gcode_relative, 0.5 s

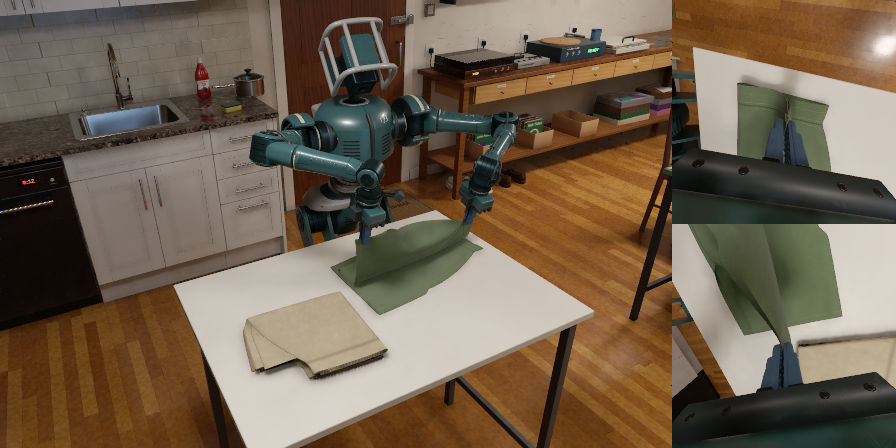R 484 -210 981, -17 -1 -99, 98 2 -17, 2. L 404 215 895, -27 -1 -96, 96 1 -27, 4. Base. Camera 1622 -822 1722, -80 37 -47, 44 90 -3

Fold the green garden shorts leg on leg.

T1 G91 G1 X39.3 Y3.5 Z-54.6 A0.0 B5.2 C0.0 S0.0
T2 G91 G1 X14.0 Y0.6 Z-21.6 A0.2 B9.7 C0.1 S0.0
